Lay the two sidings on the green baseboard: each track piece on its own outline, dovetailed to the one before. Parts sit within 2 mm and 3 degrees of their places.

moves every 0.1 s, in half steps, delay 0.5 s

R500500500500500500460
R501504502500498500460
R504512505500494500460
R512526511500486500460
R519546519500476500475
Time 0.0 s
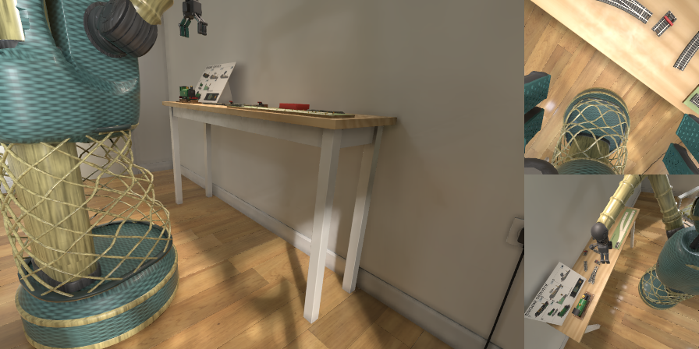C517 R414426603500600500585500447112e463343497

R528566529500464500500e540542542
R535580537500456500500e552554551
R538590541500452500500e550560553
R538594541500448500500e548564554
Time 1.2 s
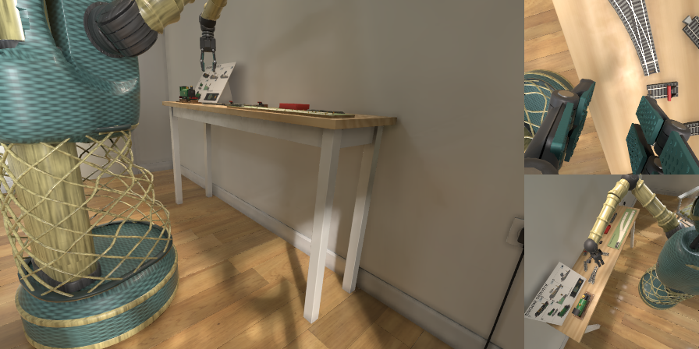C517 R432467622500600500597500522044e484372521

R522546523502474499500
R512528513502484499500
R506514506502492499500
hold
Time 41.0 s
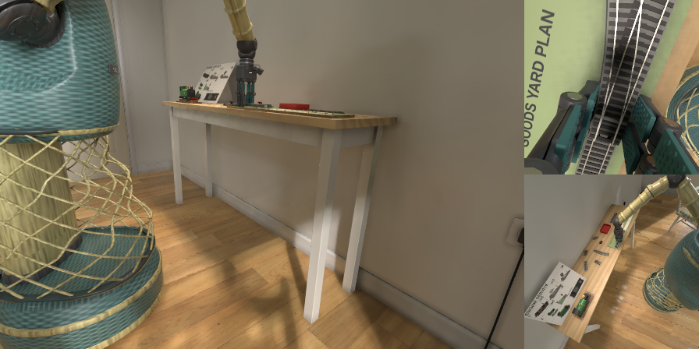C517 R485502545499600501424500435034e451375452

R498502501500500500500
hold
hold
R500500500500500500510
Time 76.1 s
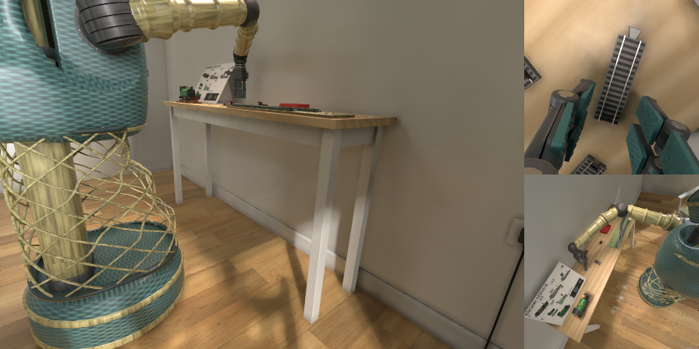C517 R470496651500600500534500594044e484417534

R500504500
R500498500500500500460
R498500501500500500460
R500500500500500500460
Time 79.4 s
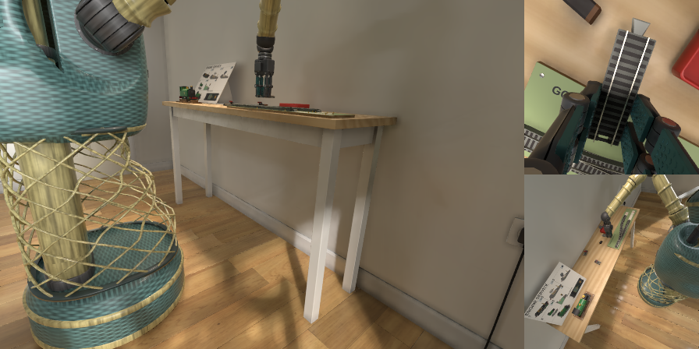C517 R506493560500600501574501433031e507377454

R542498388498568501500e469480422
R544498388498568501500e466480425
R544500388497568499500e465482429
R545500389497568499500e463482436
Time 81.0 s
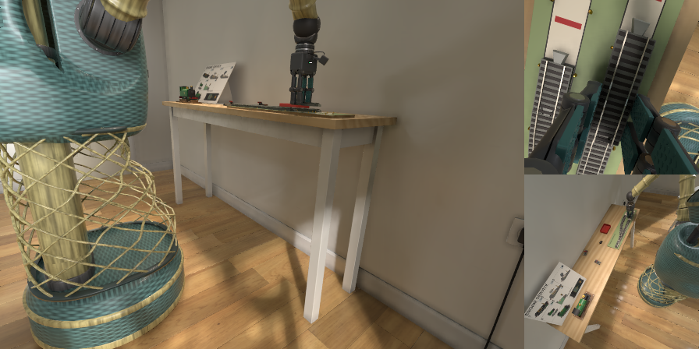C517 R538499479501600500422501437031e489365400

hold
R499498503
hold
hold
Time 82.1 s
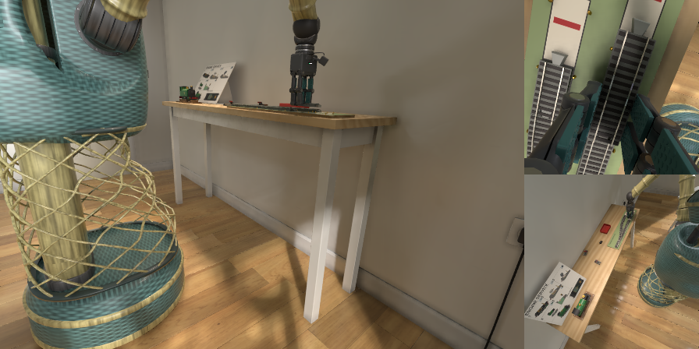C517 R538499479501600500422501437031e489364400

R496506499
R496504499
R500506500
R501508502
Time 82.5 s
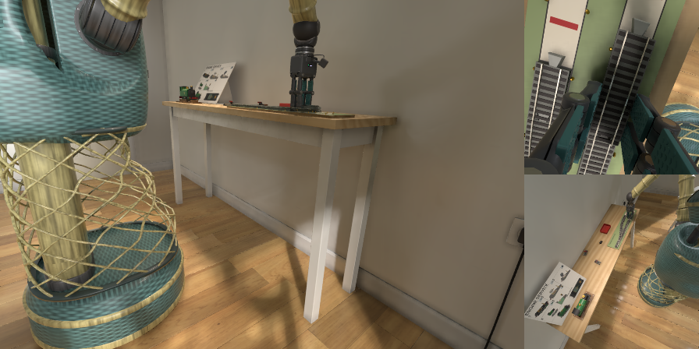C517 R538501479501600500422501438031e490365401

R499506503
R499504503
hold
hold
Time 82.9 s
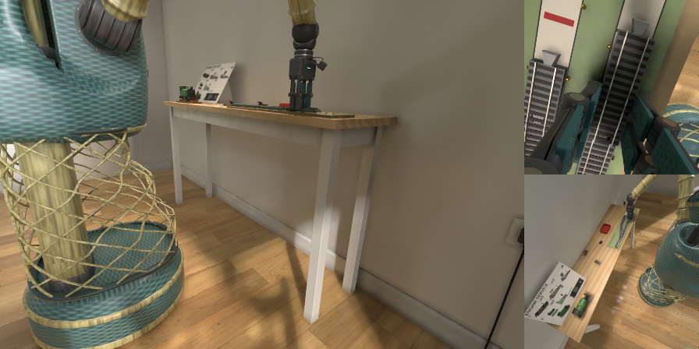C517 R537502479501600500422501438031e490365402

R500500500500498500500
hold
hold
R498500501500500500513
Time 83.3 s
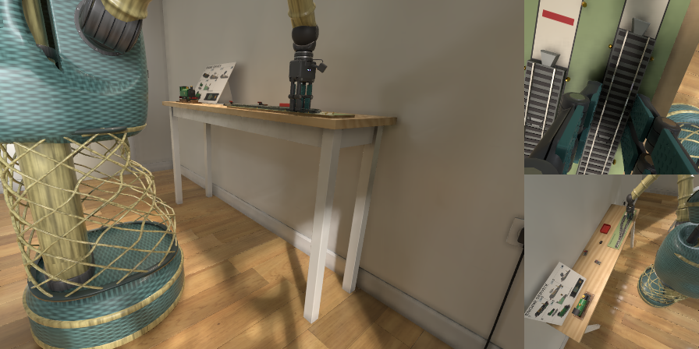C517 R538504479501600500422501438031e491365403

hold
hold
R500498500
R500494500
R500484500e495498489
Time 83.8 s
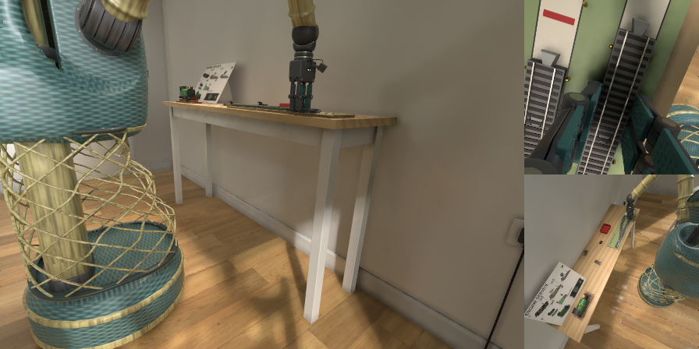C517 R538504479501600500422501437031e491365403

R495474506e490492488
R488464514e484486495
R472464530e482478510
R454470548e484472528
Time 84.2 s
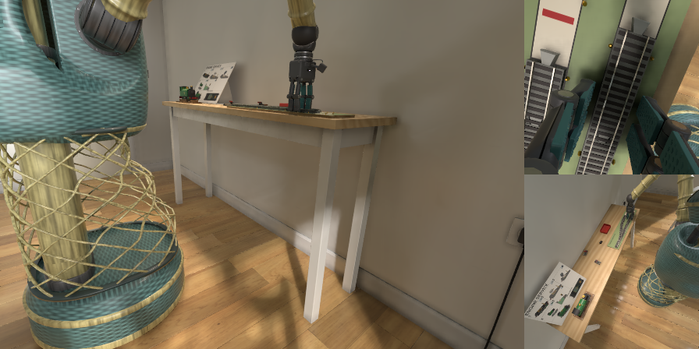C517 R538504479501600501422501437044e491365403

R439480567e489470552
R430492583e495472571
R431498595500498500500e499474584
R438500603e502482594
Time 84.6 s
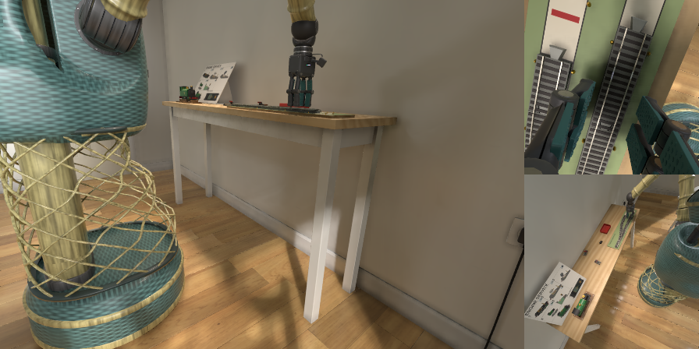C517 R536499481501600501422501437044e489364401

R448500609501498502500e505490597
R460500613e510496598
R470500618503498501500e510502599
R473500622503496501500e508508600
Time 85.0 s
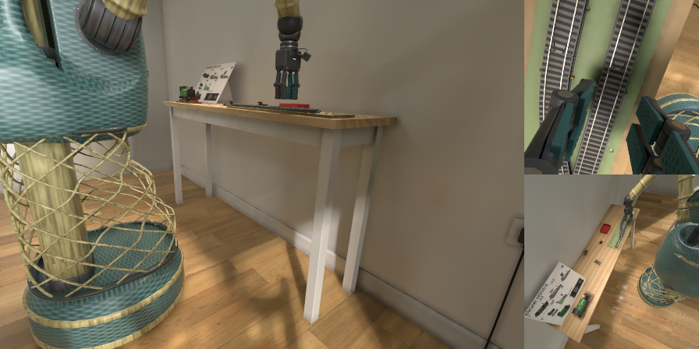C517 R524494494501600500422501437044e486357412

R478500622e508514598
R479500622502498499500e507518594
R483500621502498499500e504522593
R486500622502496499500e502524594
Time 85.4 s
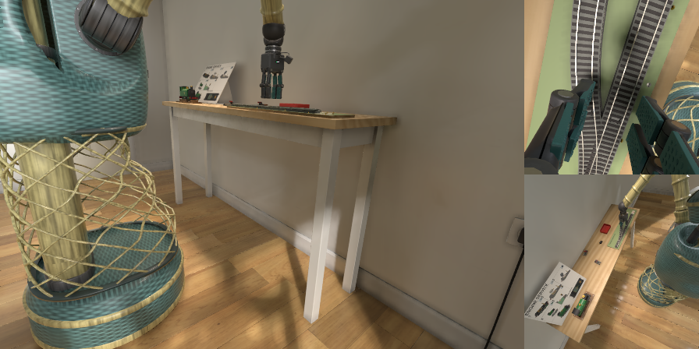C517 R512494518501600499423500436044e486354435

R486500624e500528594
R488500623503498501500e498532593
R490500623503498501500e497536589
R490500623502496499500e494540588
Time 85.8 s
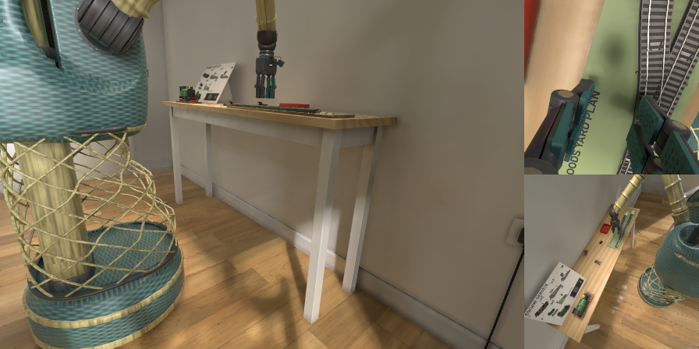C517 R507494544501600500424500435044e487356458

R490500623e492544588
R491500624502498499500e490546589
R494500621502498499500e486550588
R494500621502496499500e483556587
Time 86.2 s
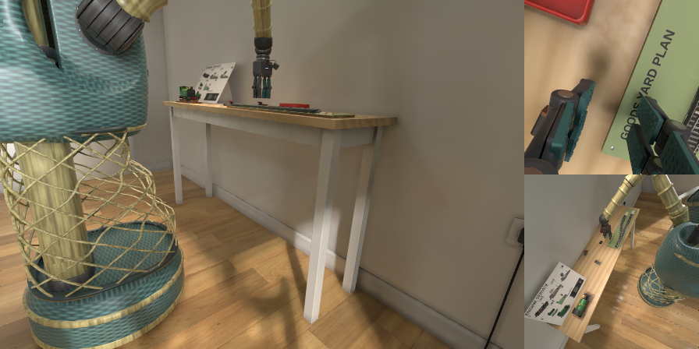C517 R503494574500600500426500433044e487364484

R494500621e481560586
R495500619502498499500e479562586
R494500609502498499500e476562579
R495500592502498499500e477556566
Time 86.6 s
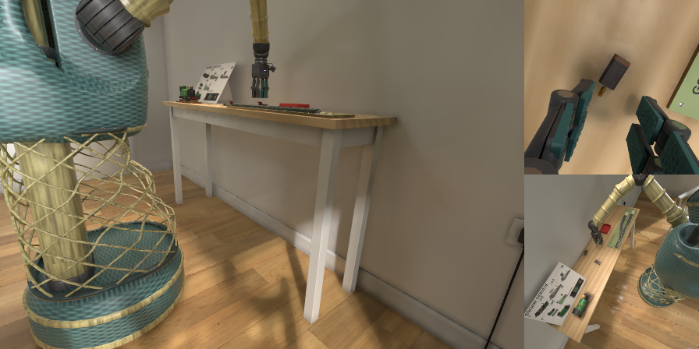C517 R500494598500600500427500431044e485371499

R498500568e482546550
R502498541
R502500520
hold
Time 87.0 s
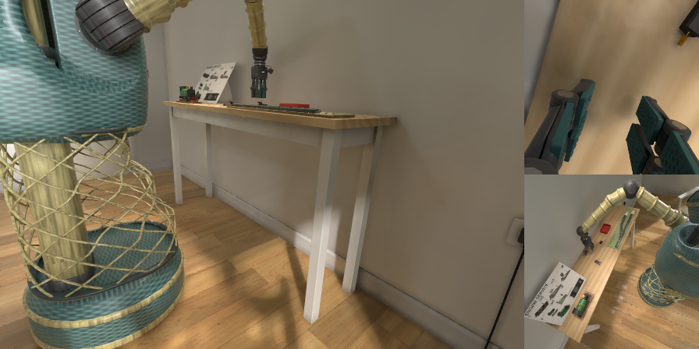C517 R499494625500600499429499430044e481385518

hold
hold
hold
R500498500500498500500
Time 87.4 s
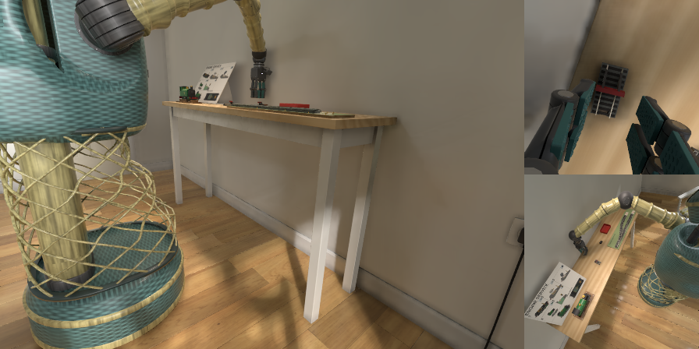C517 R498494640499600499429499429044e476395530

hold
R499500498
hold
hold
hold
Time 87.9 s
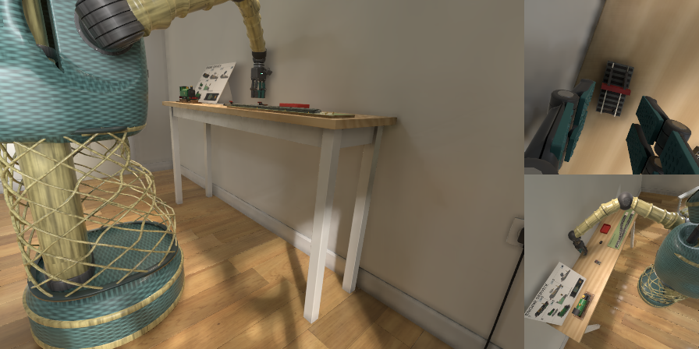C517 R498494641500600500429500429044e476396530

R502514499500498500500
R503528497500496500500
R503538497500494500500
R503540497
R499536498
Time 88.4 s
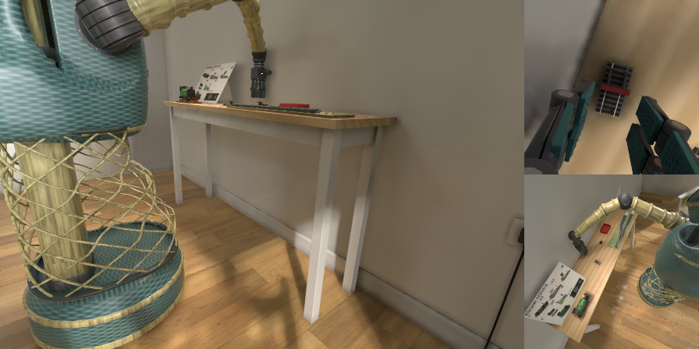C517 R498494641500600500430500429044e476395530

R500528500500498500500e507516502
R500516500e506512500
Re502504499
hold
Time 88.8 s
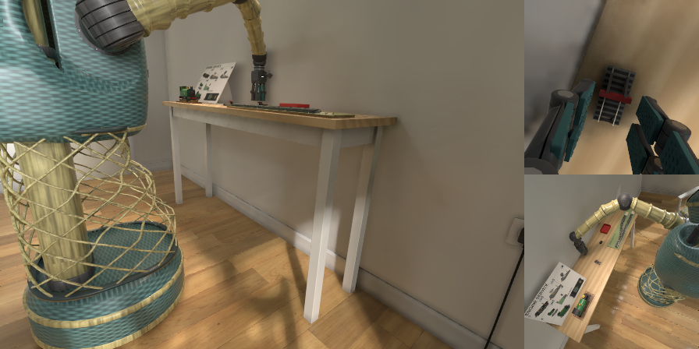C517 R498501640500600500432500427044e477399531

R498498501500500500460
R498500501500500500460
R500500500500500500460
R500498500500500500490
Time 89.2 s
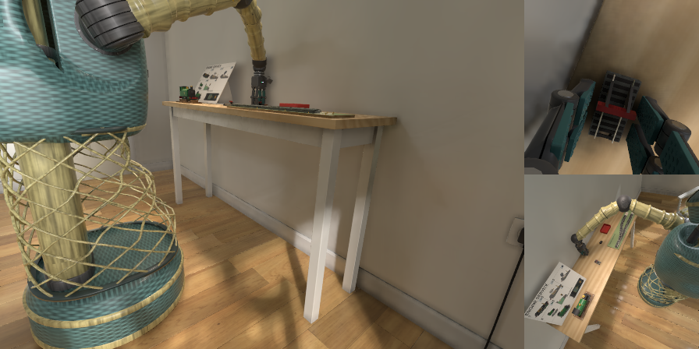C517 R499506640500600500433500426044e478401532

R500498500500500500490
R500500500500500500490
hold
hold
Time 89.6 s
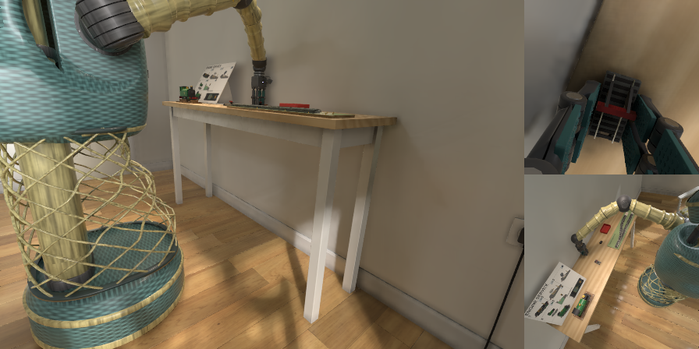C517 R499506640500600500433500426031e478401532

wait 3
R498490501
R499478498
R501462491
R505450482
R511452463500502500500e513456460
R519462440e522450445
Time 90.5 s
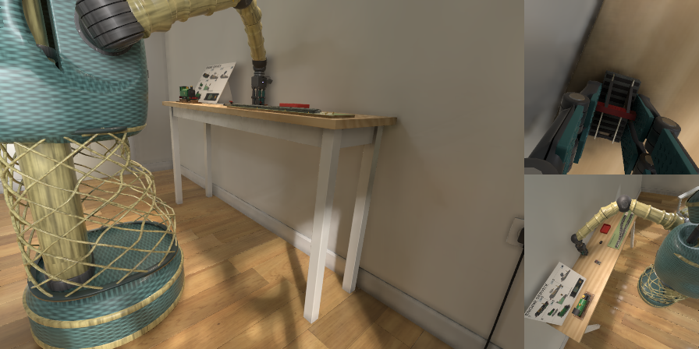C517 R499506640500600500433500426031e478401532

R526476414500502500500e528446430
R531490398498504501500e532446421
R534496387e534450416
R534498387498502501500e531454413
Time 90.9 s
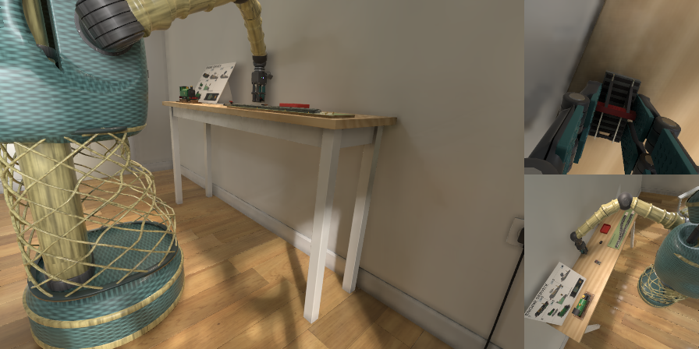C517 R499497637500600500433500426031e479393526

R534500382e528458409
R536500382498504501500e526462410
R536498382e524466409
R535498384498504501500e520468410
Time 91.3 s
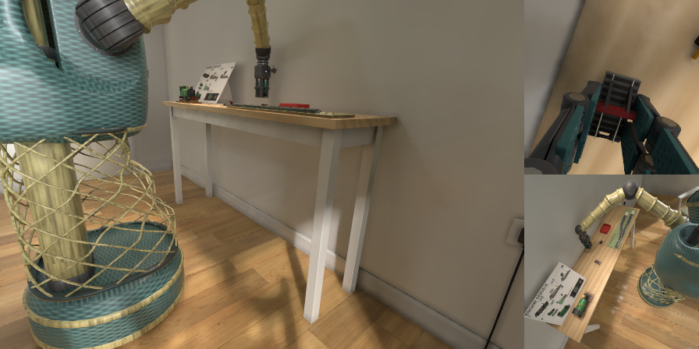C517 R504493621500600501431501427031e484384514

R535500384e518472410
R535500384498502501500e517476409
R535500384498504501500e513480408
R535498384e511482407
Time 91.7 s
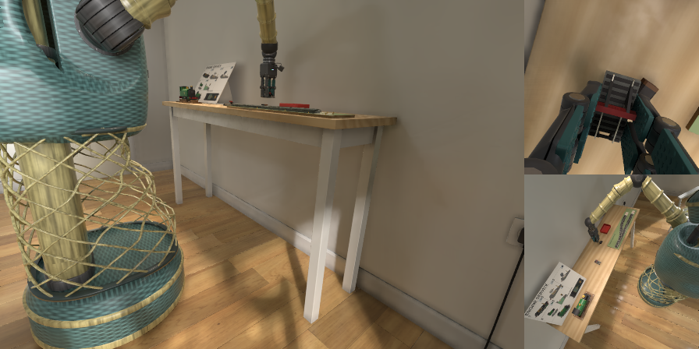C517 R513493592500600501430501429031e492372489

R535498384498502501500e507486403
R535498384498504501500e506488404
R535500384e504492405
R537498384499502498500e500494401
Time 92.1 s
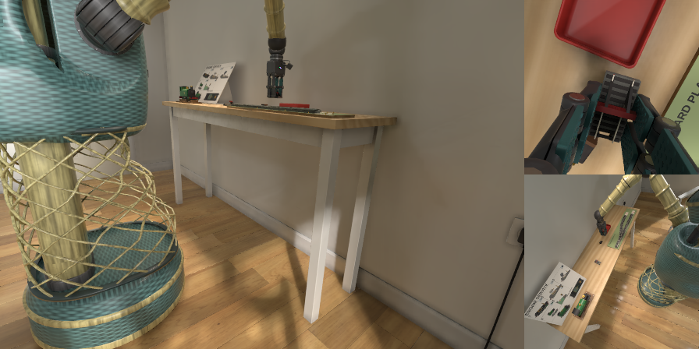C517 R521493566500600501428501430031e495367468

R534498382499504498500e497498403
R535498384498504501500e495500405
R535500384e493506404
R537500384498502501500e488508403
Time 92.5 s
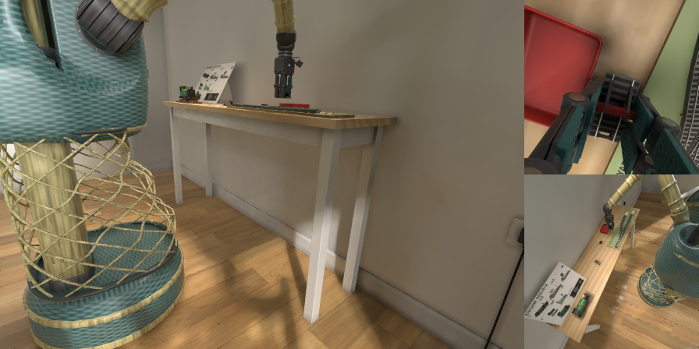C517 R528493544500600501427500432031e497365451

R536498382497504499500e485510404
R537496384497504499500e483512407
R535498384e480514410
R535500384498504501500e477516413
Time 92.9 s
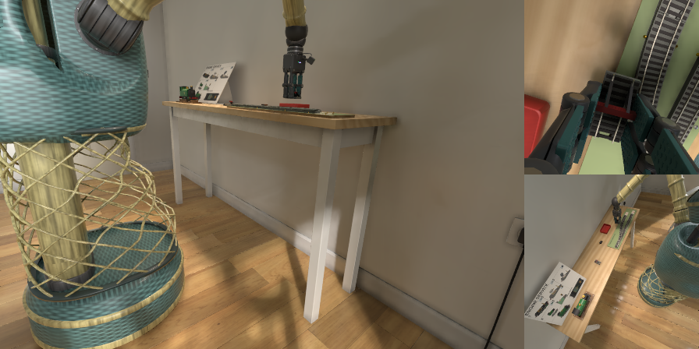C517 R536493518500600501425501434031e497364429

R535502391e477520421
R532506400497502499500e480520431
R525516421497502499500e489518451
R519522442e495514470
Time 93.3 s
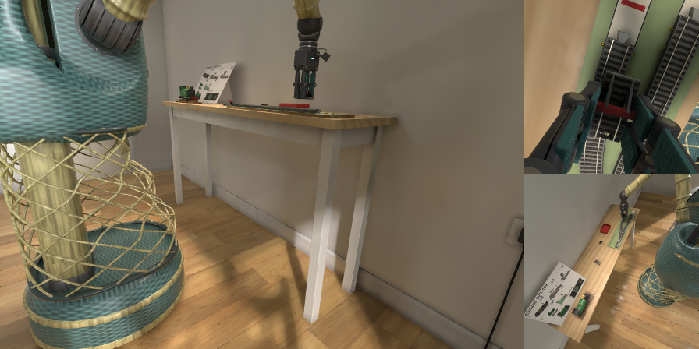C517 R544493492500600501424501435031e494367406

R512520465e500510487
R506516486e503506497
R503508495e503502503
Re501500502
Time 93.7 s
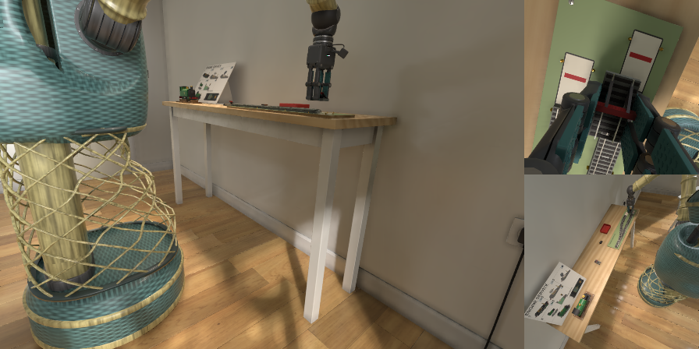C517 R552494466500600501422501437031e489373384

hold
hold
hold
hold
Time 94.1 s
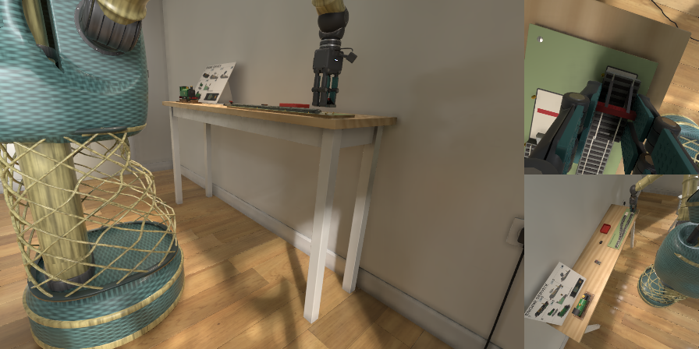C517 R554498459500600501422500437031e489375382

R499498503
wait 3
R499504503499502498500
R499510503
R499514503500502500500
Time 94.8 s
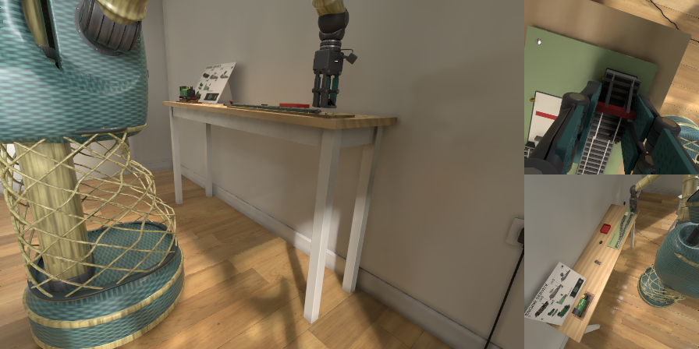C517 R554499459500600500422500437031e489375383

R499512503e508508500
R496508501e505508496
R494504500
R497506499
R502508499
